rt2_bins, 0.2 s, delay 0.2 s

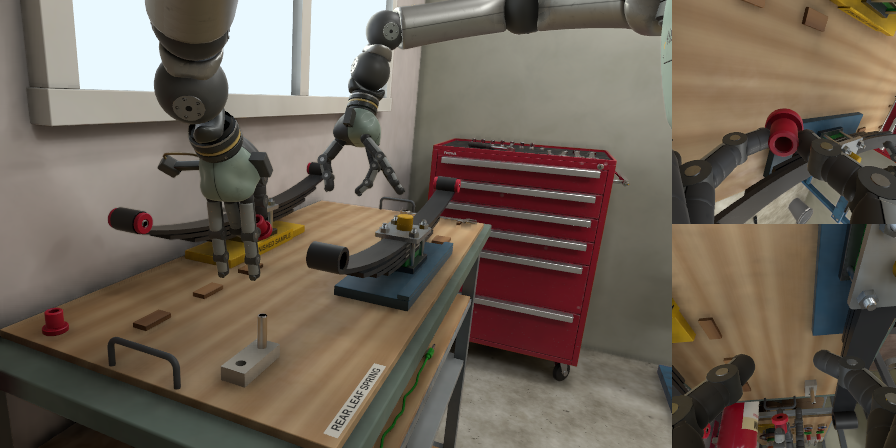R 590 -223 174, -1 42 -91, -100 0 1, 44, tips 0 -32 145, 23 101 131, 0 30 147, -23 102 129. L 611 42 160, 6 -63 -78, 16 -76 63, 15, tips 0 16 144, 23 -87 141, 0 -16 146, -23 -87 141. Base. Camera 225 620 343, 40 -88 -26, -91 -42 5

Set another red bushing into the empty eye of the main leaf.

0 133 163 126 143 127 128 167 128 128 128 128 128 128 128 128 128 128 128 128 129 125 125 124 127 124 254 128 128 128 128 128 128 128 128 128 128 128 128 128 128 128
